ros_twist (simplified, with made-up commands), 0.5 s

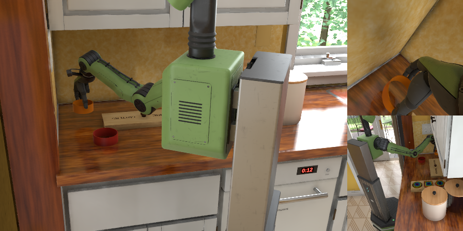R 667 -447 87, -1 0 -100, 72 -69 0, 78, tips 15 -5 124, 24 87 125, 6 87 125, -10 43 56. Base. Camera -193 934 710, 29 -87 -39, -94 -33 2

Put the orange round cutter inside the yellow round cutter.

twist: {linear: {x: -0.005, y: 0.000, z: 0.004}, angular: {x: 0.00, y: -0.01, z: 0.00}}
gripper: {position: 0.063}
thumb: {thumb_x: 0.000, thumb_y: 0.000, thumb_z: 0.000}
index: {index_x: 0.000, index_y: 0.000, index_z: 0.000}
middle: {middle_x: 0.000, middle_y: 0.000, middle_z: 0.000}
ring: {ring_x: 0.000, ring_y: 0.000, ring_z: 0.000}
cmd_vel: {linear: {x: -0.166, y: 0.004}, angular: {z: -0.077}}
